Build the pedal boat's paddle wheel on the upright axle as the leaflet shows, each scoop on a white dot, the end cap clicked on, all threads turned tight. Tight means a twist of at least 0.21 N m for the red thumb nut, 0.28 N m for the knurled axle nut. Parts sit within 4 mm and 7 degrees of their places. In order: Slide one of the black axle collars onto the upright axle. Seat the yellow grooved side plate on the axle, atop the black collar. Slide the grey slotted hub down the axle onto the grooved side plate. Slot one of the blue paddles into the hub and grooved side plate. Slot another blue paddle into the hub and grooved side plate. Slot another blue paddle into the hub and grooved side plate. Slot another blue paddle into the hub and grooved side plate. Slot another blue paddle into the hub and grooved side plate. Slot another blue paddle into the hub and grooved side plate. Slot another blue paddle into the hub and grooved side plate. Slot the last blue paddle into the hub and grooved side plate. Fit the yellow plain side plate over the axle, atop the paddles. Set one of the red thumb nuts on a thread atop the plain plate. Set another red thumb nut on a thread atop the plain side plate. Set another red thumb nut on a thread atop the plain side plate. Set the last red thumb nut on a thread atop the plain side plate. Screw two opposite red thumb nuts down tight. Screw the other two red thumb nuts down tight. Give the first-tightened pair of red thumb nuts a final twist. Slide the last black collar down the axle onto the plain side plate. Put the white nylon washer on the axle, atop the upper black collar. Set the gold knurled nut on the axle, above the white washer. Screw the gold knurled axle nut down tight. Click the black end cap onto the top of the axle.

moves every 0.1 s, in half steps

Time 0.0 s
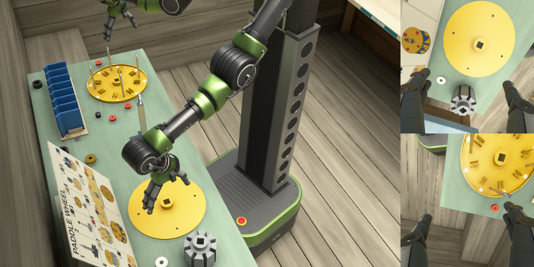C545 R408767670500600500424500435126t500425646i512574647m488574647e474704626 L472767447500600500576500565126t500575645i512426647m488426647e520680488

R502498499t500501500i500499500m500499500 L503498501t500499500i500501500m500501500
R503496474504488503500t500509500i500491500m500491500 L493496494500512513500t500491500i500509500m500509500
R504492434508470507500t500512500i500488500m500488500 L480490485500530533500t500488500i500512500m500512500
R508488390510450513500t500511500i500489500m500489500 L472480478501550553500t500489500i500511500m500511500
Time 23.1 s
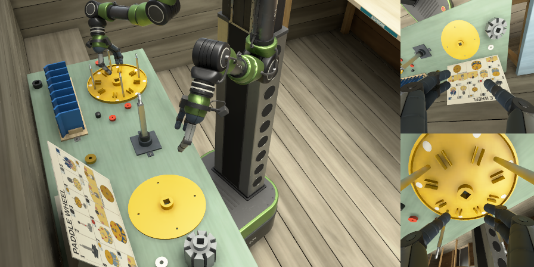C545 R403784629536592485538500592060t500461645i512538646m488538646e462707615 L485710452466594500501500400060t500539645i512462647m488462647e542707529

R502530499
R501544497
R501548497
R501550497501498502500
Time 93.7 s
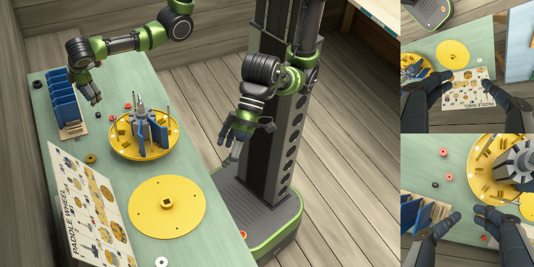C545 R396760548518598497571485431022t500480646i512519646m488519646e473703582 L513710438465594500501500400052t500535645i512466646m488466647e571707515

R395524567503548501500
R395526567502550504500
R399532563502548504500
R410542558501544502500
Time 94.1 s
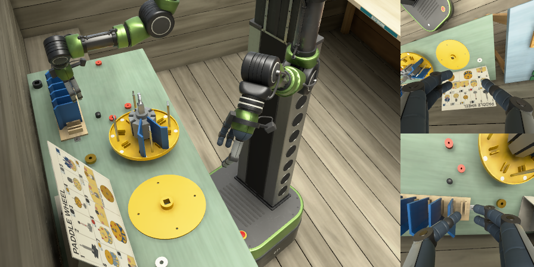C545 R378764559516598493549486414022t500480646i512519646m488519646e457697580 L513710438465594500501500400052t500535645i512466646m488466647e571707515

R435540544501532502500
R464526526
R487510510501508502500
R499500503
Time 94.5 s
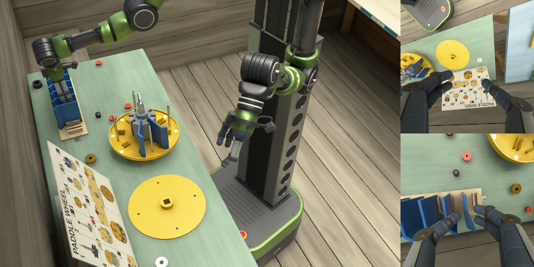C545 R369770564515599491536486408022t500480646i512519646m488519646e447691580 L513710439465594500501500400052t500535645i512466646m488466647e571707515

hold
hold
hold
hold
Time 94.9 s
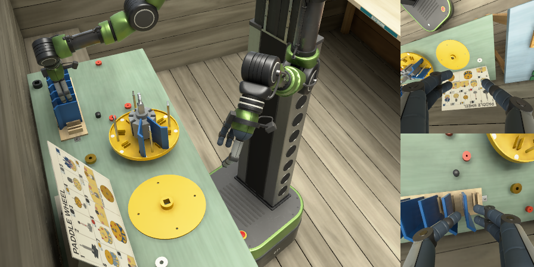C545 R369770564514599491536487408022t500480646i512519646m488519646e447691580 L513710439465594500501500400052t500535645i512466646m488466647e571707515

hold
hold
hold
R503512496
R502528495
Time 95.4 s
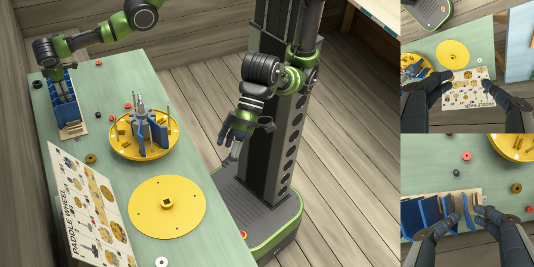C545 R369770564514599491536487408022t500480646i512519646m488519646e447690580 L513710439465594500501500400052t500535645i512466646m488466647e571707515

R502540495
R501542497t500502500i500498500m500498500
R503534501t500504499
R503522501t500501500
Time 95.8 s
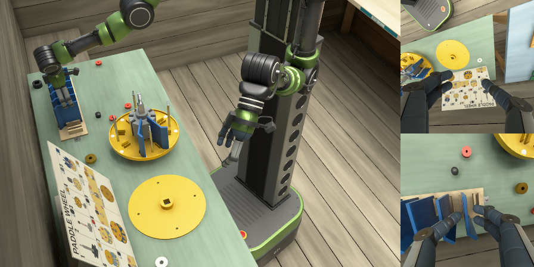C545 R369776564515599491536487408020t500481646i512519646m488518646e444688578 L513710439465594500501500400052t500535645i512466646m488466647e571707515

Rt500503499i500498500m500498500
Rt500499500i500499500m500499500
hold
Rt500503500i500497500m500497500
Ri500496500m500496500
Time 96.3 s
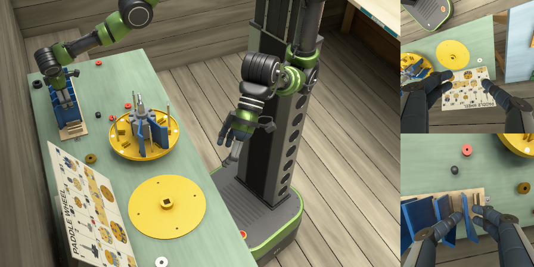C545 R369778564514599491536487408016t500483645i512516646m488516646e443687578 L513710439465594500501500400052t500535645i512466646m488466647e571707515

Rt500504500i500496500m500496500
Rt500504500i500496500m500496500
Rt500504500i500496500m500496500
Rt500504500i500496500m500496500
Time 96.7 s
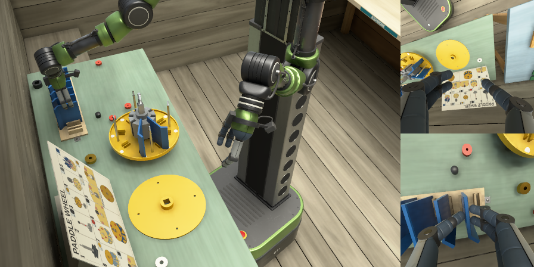C545 R369779564514599491536487408006t500488645i512512646m488511646e443687578 L513710439465594500501500400052t500535645i512466646m488466647e571707515

Rt500504500i500496500m500495500
Rt500503499i500498499m500498499
Rt500511494i500492496m500491496
Rt500519489i500485493m500485493
Rt500521488i500483492m500483492
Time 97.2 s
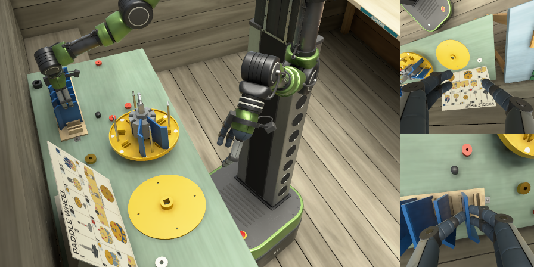C545 R369779564514599491536487408002t500491644i512510646m488510646e443687578 L513710439465594500501500400052t500535645i512466646m488466647e571707515

hold
Rm500483492
Rt500519490
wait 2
R502474495499502503500
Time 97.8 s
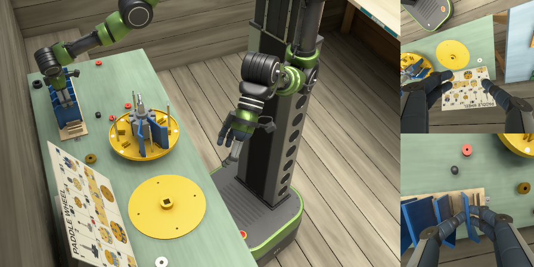C545 R369778564514599491536487408001t500491644i512510646m488509646e443687578 L513710439465594500501500400052t500535645i512466646m488466647e571707515

R500452480494506507500
R500440443487518519500
R501444404480532532500
R507454369471546542500
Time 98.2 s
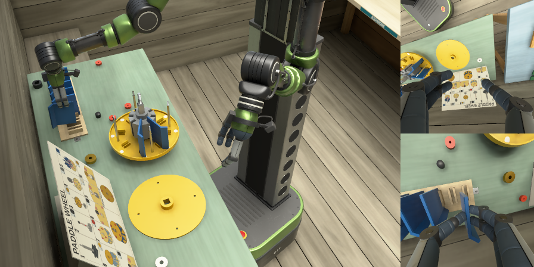C545 R368770553501599483527484405001t500491644i512510646m488509646e450692578 L513710439465594500501500400052t500535645i512466646m488466647e571707515

R510460352465554547500
R515458345456560547500
R522450346451566545500
R532438352444574542500
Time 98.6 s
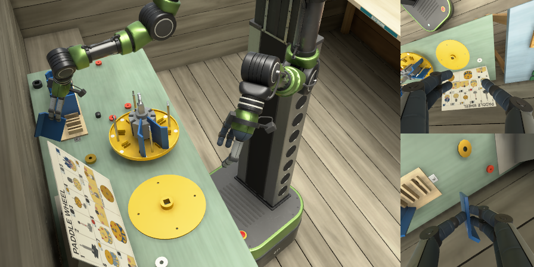C545 R370763527466588466500464407001t500491644i512510646m488509646e461697575 L513710438465594500501500400052t500535645i512466646m488466647e571707515

R545428360440580537500
R558420375435584531500
R572416391430588526500
R587418413429592518500
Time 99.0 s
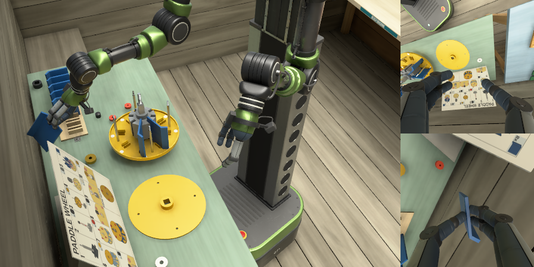C545 R379749506434565463469432434001t500491644i512510646m488509646e472701574 L513710438465594500501500400052t500535645i512466646m488466647e571707515

R600422435427592510500
R612430461428594501500
R621438481428594492500i500483492m500482491
R634448499430594482500
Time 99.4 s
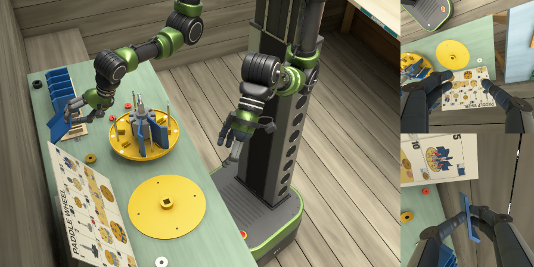C545 R397737499418553480448415489001t500491644i512510646m488509646e483704577 L513710438465594500501500400052t500535645i512466646m488466647e571707515

R643456512433594474500
R651466526438592467500
R654472536442590461500
R657478543446586457500
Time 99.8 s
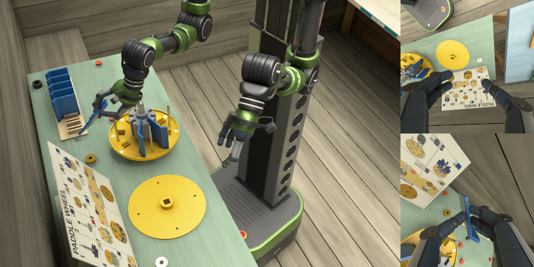C545 R422732503424565502443432547001t500491644i512510646m488509646e491706584 L513710438465594500501500400052t500535645i512466646m488466647e571707515

R657482548451584452500
R656482550458580449500
R655482553464576446500
R653478554467572445500
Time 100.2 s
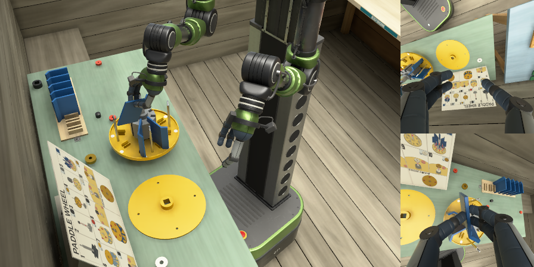C545 R448729512449585513458463583001t500491644i512510646m488509646e497707593 L513710438465594500501500400052t500535645i512466646m488466647e571707515

R650474555471570443500
R638470554476564445500t500518491
R622470549481556449500
R584478533487538464500
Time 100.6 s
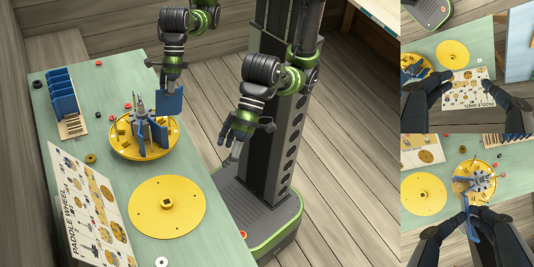C545 R472725520482598512482485597001t500491644i512510646m488509646e500707603 L513710438465594500501500400052t500535645i512466646m488466647e571707515

R544488519
hold
hold
hold
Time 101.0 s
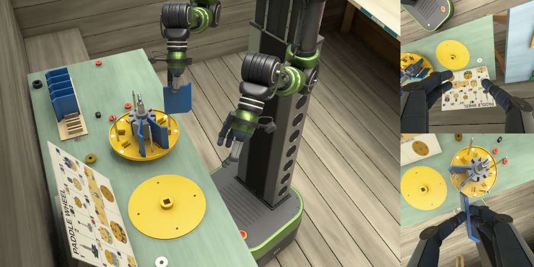C545 R475724521488599511487487598001t500491644i512510646m488509646e501707606 L513710438465594500501500400052t500535645i512466646m488466647e571707515

hold
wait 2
R500498504
hold
R500500504
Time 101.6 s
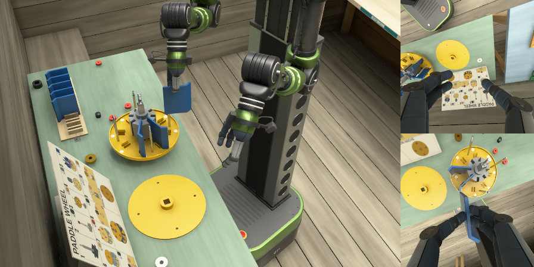C545 R475724522488599511487487598001t500491644i512510646m488509646e501707606 L513710438465594500501500400052t500535645i512466646m488466647e571707515

hold
hold
hold
B499499500
B494493500
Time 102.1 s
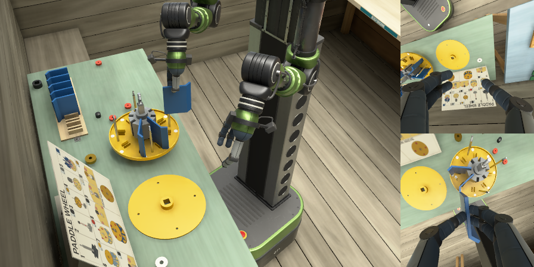C545 R475724522488599511487487598001t500491644i512510646m488509646e501707606 L513710438465594500501500400052t500535645i512466646m488466647e571707515

B484481500
B476471500
B473467499
B477472499
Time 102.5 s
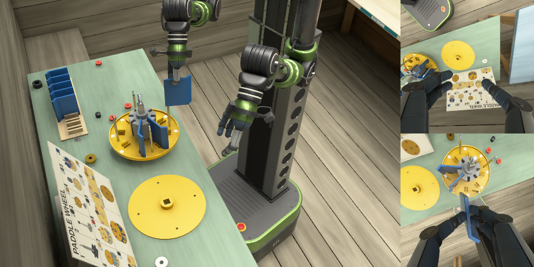C545 R475724535488599511487487598001t500491644i512510646m488509646e501707620 L513710451465594500501500400052t500535645i512466646m488466647e571707529

B486483500
hold
hold
hold
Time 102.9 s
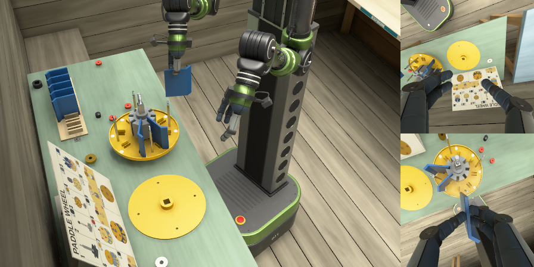C545 R475724542488599511487488598001t500491644i512510646m488509646e500707625 L513710459465594499501500400052t500535645i512466646m488466647e571707534

hold
hold
Rt500517492i500482491m500481490
hold
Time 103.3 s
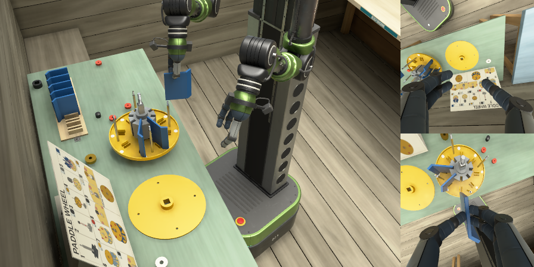C545 R475724540488599511487487598001t500491644i512509646m488509646e501707625 L513710457465594500501500400052t500535645i512466646m488466647e571707534

hold
hold
hold
hold
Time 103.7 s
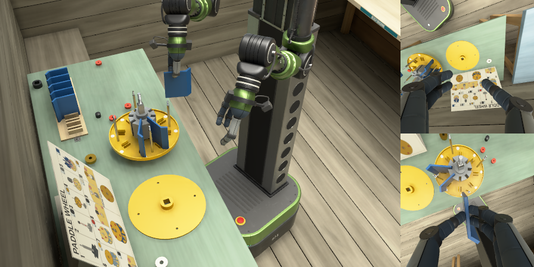C545 R475724541488599511487487598001t500491644i512509646m488509646e501707625 L513710457465594500501500400052t500535645i512466646m488466647e571707534

hold
R496502506500502500500
R472528502500510500500
R444558493500518500500
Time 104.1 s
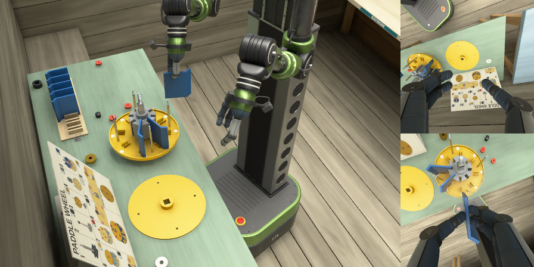C545 R474725541488599512489487599001t500491644i512509646m488509646e501707625 L513710457465594500501500400052t500535645i512466646m488466647e571707534

R426584488500524500500
R426590488500522500500
R449568495498516501500
hold
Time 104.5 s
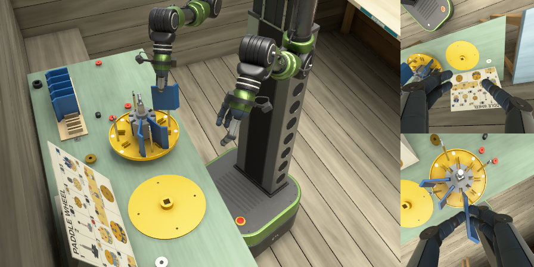C545 R462739538491599513501487599001t500491644i512509646m488509646e502707624 L513710457465594500501500400052t500535645i512466646m488466647e571707534

R493512503
hold
hold
hold
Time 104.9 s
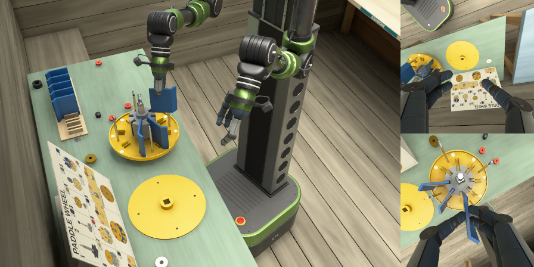C545 R461741539490599513502487599001t500491644i512509646m488509646e502707624 L513710457465594500501500400052t500535645i512466646m488466647e571707534

hold
hold
R502498499
hold
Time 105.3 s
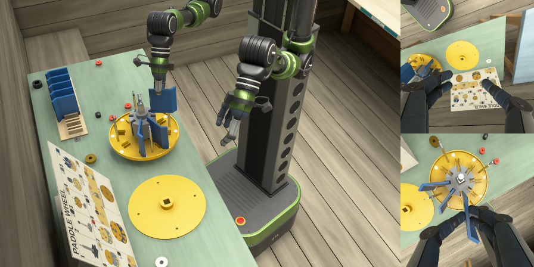C545 R461741538490599513502487599001t500491644i512509646m488509646e502707624 L513710457465594500501500400052t500535645i512466646m488466647e571707534

hold
hold
hold
R501504502
R500510500498498501500
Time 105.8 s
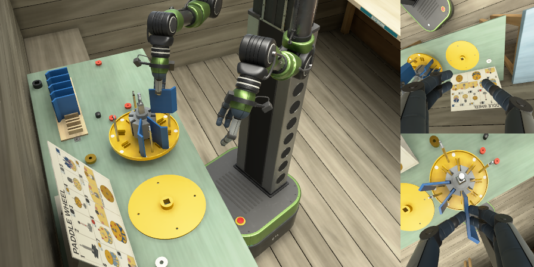C545 R461741538490599513502488599001t500491644i512509646m488509646e502707624 L513710457465594500501500400052t500535645i512466646m488466647e571707534

R503512501
R503510501
R503506501
hold
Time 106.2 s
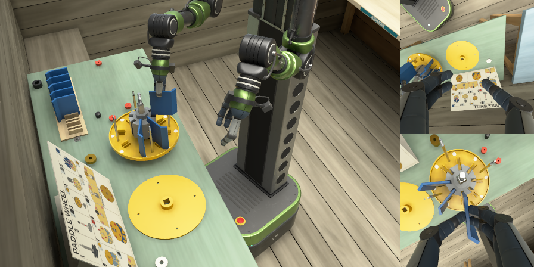C545 R461743538490599512501488599001t500491644i512509646m488509646e502707625 L513710457465594500501500400052t500535645i512466646m488466647e571707534

hold
hold
R501504502
R501512502
R501522502
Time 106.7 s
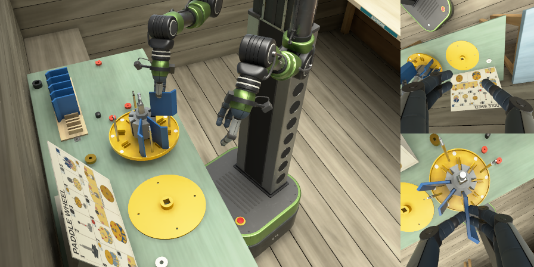C545 R461744538490599512501488599001t500491644i512509646m488509646e502707625 L513710457465594500501500400052t500535645i512466646m488466647e571707534

R501530502
R501524502
hold
hold
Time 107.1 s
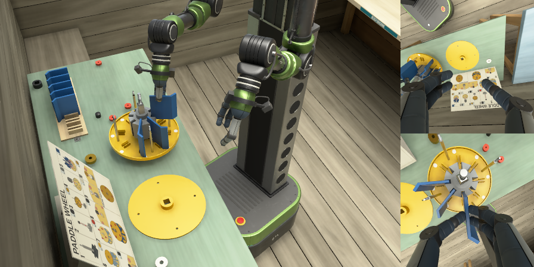C545 R461748538490599512501488599001t500491644i512509646m488509646e503707626 L513710457465594500501500400052t500535645i512466646m488466647e571707534

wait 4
R502500504
hold
hold
hold
R501518502
R501540502
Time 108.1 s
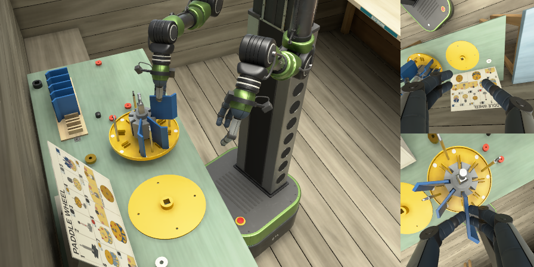C545 R461748538490599512501488599001t500491644i512509646m488509646e503707626 L513710457465594500501500400052t500535645i512466646m488466647e571707534

R502558504
R502562504
R502564504
R501560502
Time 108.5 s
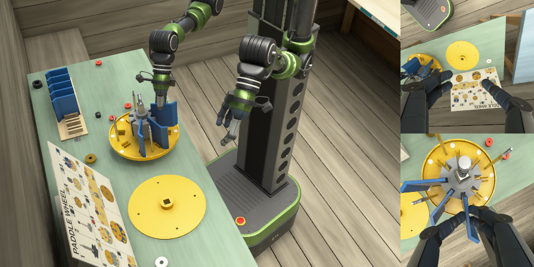C545 R461759538490599512501488599001t500491644i512509646m488509646e503707627 L513710457465594500501500400052t500535645i512466646m488466647e571707534

R499550503
R498536501
R498526501
R498518501
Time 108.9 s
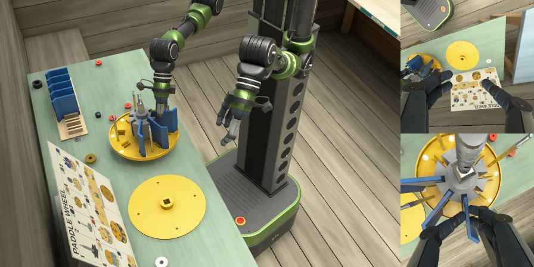C545 R461766538490599512501488599001t500491644i512509646m488509646e503707627 L513710457465594500501500400052t500535645i512466646m488466647e571707534

R499510503
R501504502
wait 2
R501500502t500509496i500491496m500491496
R501498502t500500501i500499500m500499500
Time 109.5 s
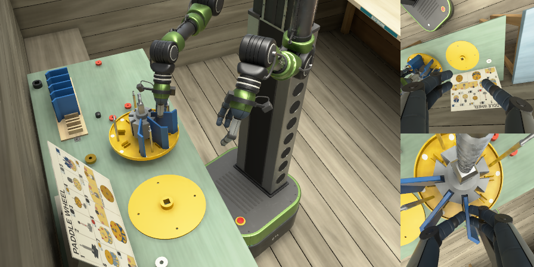C545 R461767538489599512501488599001t500490645i512509646m488509646e503707627 L513710457465594500501500400052t500535645i512466646m488466647e571707534

Rt500499500i500501500m500501500
R502498504t500498500i500503500m500503500
R502498504t500497499i500504499m500504499
Rt500493500i500506500m500506500
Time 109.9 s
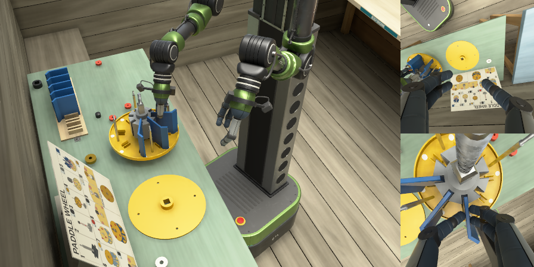C545 R461767538490599512501488599007t500488645i512512646m488512646e503707627 L513710457465594500501500400052t500535645i512466646m488466647e571707534

Rt500493500m500506500
R501498502i500504501m500505501
Rm500505501
hold
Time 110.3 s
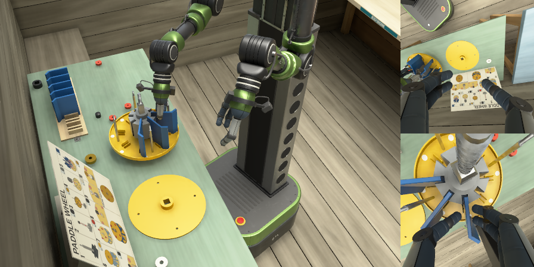C545 R460767538490599512501488599019t500481645i512517646m488517646e503707627 L513710457465594500501500400052t500535645i512466646m488466647e571707534

R500488504501494502500i500502500m500505501
R497468508502486508500m500505501
R493454514507468519500t500499501
R486452522514446533500m500500501
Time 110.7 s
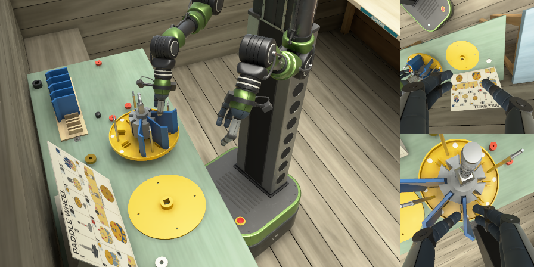C545 R459762539482598512491486599023t500480645i512519646m488521647e504706628 L513710457465594500501500400052t500535645i512466646m488466647e571707534

R478460528521428545500m500498500
R473466532525418552500
R471470536527412553500
R471472538531410552500
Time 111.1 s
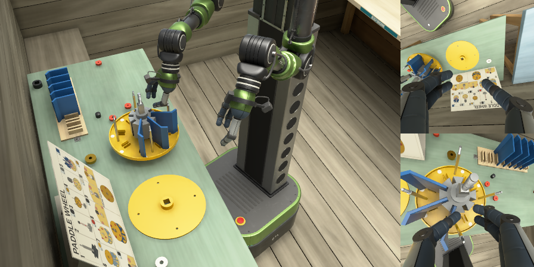C545 R454756544450586509455465582022t500480646i512519646m488519647e505705634 L513710457465594500501500400052t500535645i512466646m488466647e571707534

R470472539535410550500
R466474540538410548500
R463476544542410547500
R461476545545410543500
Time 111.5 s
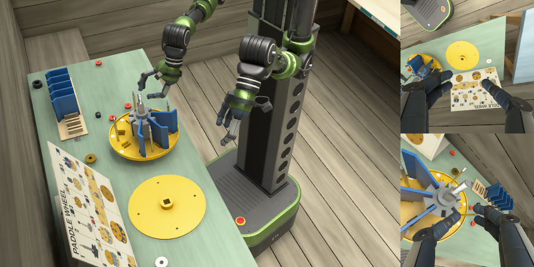C545 R447752551427568493436436542022t500480646i512519646m488519647e508703641 L513710457465594500501500400052t500535645i512466646m488466647e571707534

R460478547550410541500
R458480551555412536500
R454484553557412533500
R450486552561412527500
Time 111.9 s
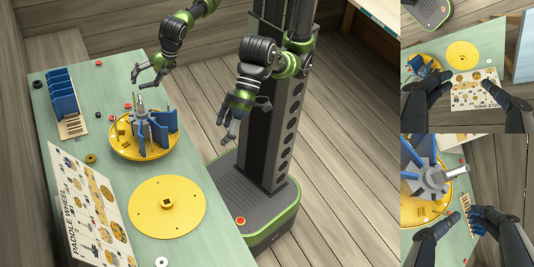C545 R440748558423558473444418487022t500480646i512519646m488519647e514701646 L513710457465594500501500400052t500535645i512466646m488466647e571707534

R447490552564412519500
R446494550565414511500
R443500549566414504500
R441506548566414495500
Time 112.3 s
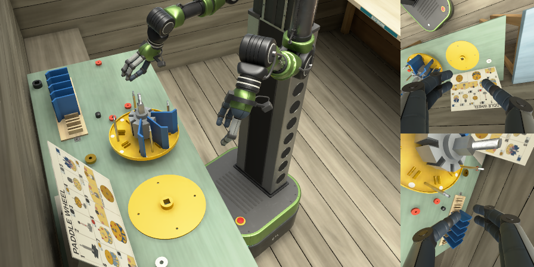C545 R431748566437566459469430436022t500480646i512519646m488519647e521701641 L513710457465594500501500400052t500535645i512466646m488466647e571707534

R442512550567416486500
R440516550565416478500
R440522550563418470500
R441524548561418460500
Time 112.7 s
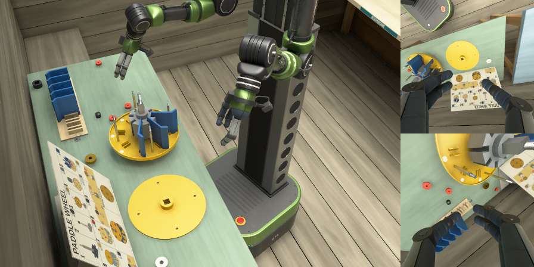C545 R422751574466586463502461408022t500480646i512519646m488519647e515705627 L513710457465594500501500400052t500535645i512466646m488466647e571707534

R443526544559420452500
R446526541555424443500
R448524535549430439500
R455520532541438437500
